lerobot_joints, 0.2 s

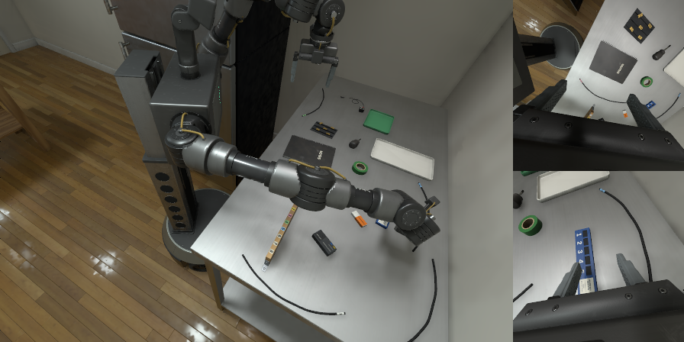R joints 95 27 -121 24 -34 59 -111, 790 -367 951, 41 58 -71, 81 -58 0, 64. L joints 155 -12 -128 73 -60 76 72, 461 -14 1239, 0 0 -100, 98 -18 0, 110. Torso joints 656. Base. Camera 243 -776 1639, 5 65 -76, 100 -1 6
{"right_j1.pos": 95.3, "right_j2.pos": 27.1, "right_j3.pos": -121.0, "right_j4.pos": 24.0, "right_j5.pos": -33.9, "right_j6.pos": 58.8, "right_j7.pos": -111.5, "right_grip.pos": 58, "left_j1.pos": 155.4, "left_j2.pos": -11.7, "left_j3.pos": -128.3, "left_j4.pos": 73.0, "left_j5.pos": -59.6, "left_j6.pos": 75.8, "left_j7.pos": 72.5, "left_grip.pos": 100, "t1.pos": 655.5, "forward.pos": 0.0, "left.pos": 0.0, "turn_left.pos": 0.0}

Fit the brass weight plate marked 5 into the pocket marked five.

{"right_j1.pos": 96.4, "right_j2.pos": 33.2, "right_j3.pos": -114.5, "right_j4.pos": 35.3, "right_j5.pos": -39.4, "right_j6.pos": 50.1, "right_j7.pos": -115.6, "right_grip.pos": 48, "left_j1.pos": 155.5, "left_j2.pos": -11.8, "left_j3.pos": -128.3, "left_j4.pos": 72.9, "left_j5.pos": -59.6, "left_j6.pos": 75.8, "left_j7.pos": 72.5, "left_grip.pos": 100, "t1.pos": 655.5, "forward.pos": 0.0, "left.pos": 0.0, "turn_left.pos": 0.0}
